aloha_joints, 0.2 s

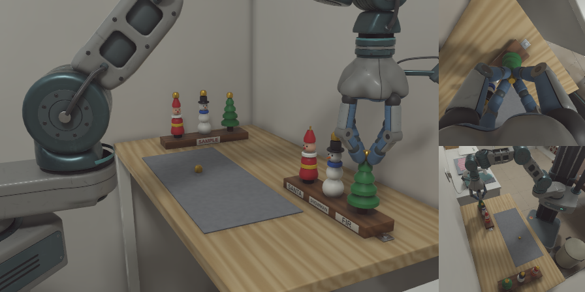R joints 45 8 35 71 1 75 164, 453 -492 134, 0 0 -100, -78 62 0, 12, tips 0 -15 158, 15 0 157, 0 16 157, -16 0 157. Torso joints 508. Camera -289 -586 370, 85 43 -30, 44 -90 -2
[0.793, 0.135, 0.603, 1.232, 0.017, 1.304, 2.865, 0.08, 0.000, -0.015, 0.158, 0.015, 0.000, 0.157, 0.000, 0.016, 0.157, -0.016, 0.000, 0.157, 0.508]

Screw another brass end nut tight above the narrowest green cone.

[0.792, 0.135, 0.599, 1.232, 0.020, 1.309, 2.866, 0.00, 0.000, -0.009, 0.155, 0.005, -0.001, 0.152, 0.000, 0.007, 0.153, -0.007, -0.001, 0.153, 0.509]
